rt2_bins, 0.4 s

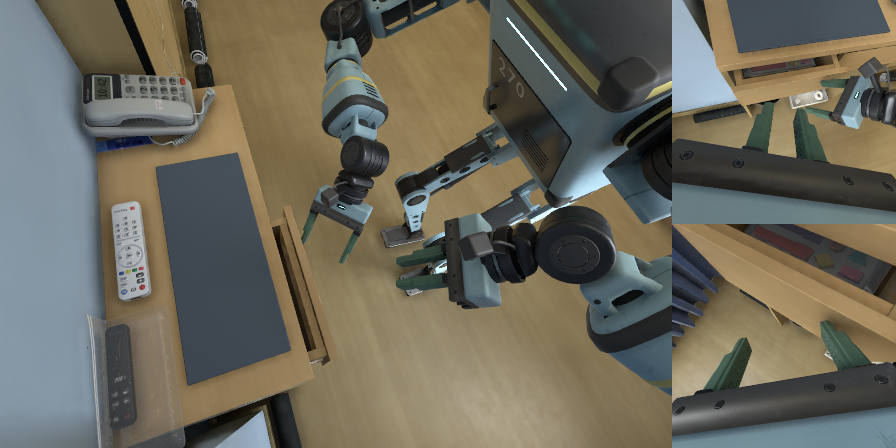R 525 100 67, 45 46 -76, 71 -71 -1, 82. L 467 245 267, 59 -27 -76, -42 -91 0, 25. Base. Camera 677 340 721, -26 -39 -88, -94 32 14

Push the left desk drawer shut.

0 149 128 129 128 128 128 64 128 128 128 128 128 128 198 128 128 128
